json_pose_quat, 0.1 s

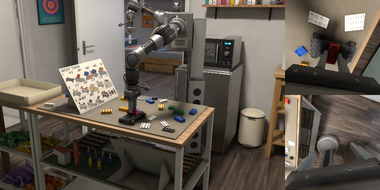R 404 -215 352, 0 0 -100, 0 -100 0, 110. L 379 698 71, 0 0 -100, 50 87 0, 31. Base. Camera 365 2262 637, -3 -96 -29, -100 3 0
{"right": {"position": [0.404, -0.215, 0.352], "rotation": [0.000, -1.000, 0.001, 0.000], "gripper": 0.110}, "left": {"position": [0.379, 0.698, 0.071], "rotation": [0.001, -0.257, -0.966, -0.002], "gripper": 0.031}, "base": [0.000, 0.000, 0.000]}

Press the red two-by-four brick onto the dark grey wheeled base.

{"left": {"position": [0.381, 0.697, 0.066], "gripper": 0.020}}
